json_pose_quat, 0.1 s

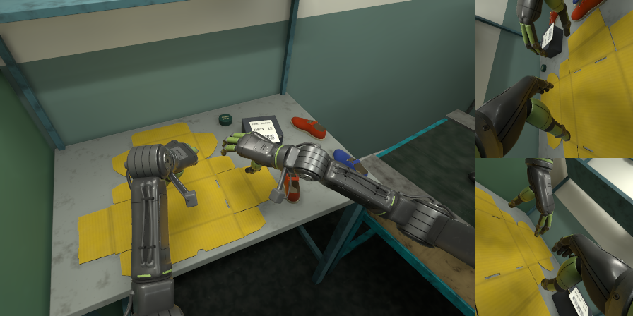R 621 -49 115, 57 13 -82, 66 52 54, 65, tips 15 7 124, 21 87 125, 4 87 125, -12 88 122, -27 86 110. L 656 110 107, 43 18 -89, -42 91 -2, 96, tips 15 12 123, 21 -106 124, 4 -106 125, -13 -107 122, -28 -104 102. Base. Camera 150 196 657, 63 -33 -71, -46 -89 1
{"right": {"position": [0.621, -0.049, 0.115], "rotation": [0.231, 0.448, 0.841, 0.198], "gripper": 0.065, "thumb": [0.015, 0.007, 0.124], "index": [0.021, 0.087, 0.125], "middle": [0.004, 0.087, 0.125], "ring": [-0.012, 0.088, 0.122], "little": [-0.027, 0.086, 0.110]}, "left": {"position": [0.656, 0.110, 0.107], "rotation": [0.234, -0.212, 0.948, 0.044], "gripper": 0.096, "thumb": [0.015, 0.012, 0.123], "index": [0.021, -0.106, 0.124], "middle": [0.004, -0.106, 0.125], "ring": [-0.013, -0.107, 0.122], "little": [-0.028, -0.104, 0.102]}, "base": [0.000, 0.000, 0.000]}

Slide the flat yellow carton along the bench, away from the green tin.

{"right": {"position": [0.620, -0.049, 0.102], "gripper": 0.066, "middle": [0.004, 0.086, 0.125], "little": [-0.027, 0.089, 0.109]}, "left": {"position": [0.656, 0.111, 0.091]}}
